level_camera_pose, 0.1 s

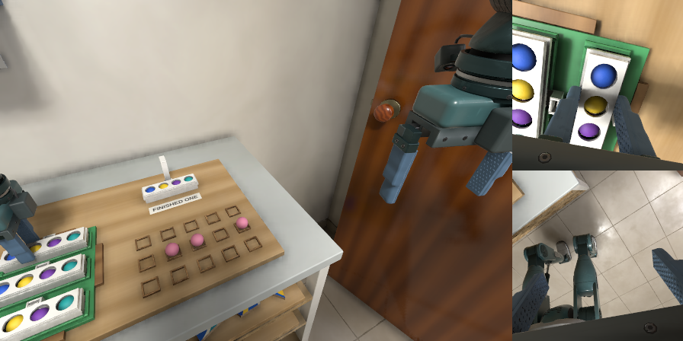R 221 194 235, 0 100 0, 99 0 12, 110. L -436 393 297, -1 100 0, -45 -1 89, 36. Base. Camera 450, 0 58 81, 100 0 0
R555549309500600500599500512110 L391598324499600500455499589036 B500500500

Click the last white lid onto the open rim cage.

L391602324499600500455500589032
